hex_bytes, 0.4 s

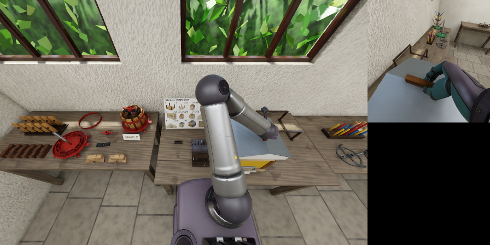R 477 618 424, 1 86 51, 100 0 -1, 12, tips 14 34 124, 23 61 125, 6 61 125, -10 44 56, -20 38 54. Base. Head 0 52. Camera 1761, 0 79 61, 100 0 0

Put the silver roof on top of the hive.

6977BE9B37CC8657C9FE8800800800800800800800800800800800800800800800800800800800800
